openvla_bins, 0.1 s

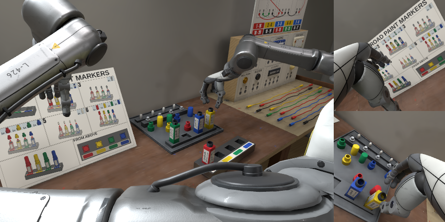R 175 -33 989, -3 90 44, -62 -36 70, 39, tips 14 23 134, 26 78 135, 7 78 135, -11 44 71. L -258 -23 610, -3 90 44, 61 36 -70, 104, tips 9 10 133, 25 -112 135, 7 -113 135, -11 -113 131. Base. Camera 530, 3 -90 -44

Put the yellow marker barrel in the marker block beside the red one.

129 133 131 129 128 127 97 128 129 128 128 128 128 128 128 128 128 128 128 128 128 128 128 128 128 255 128 128 128 128 128 128 128 128 128 128 128 128 128 128 128
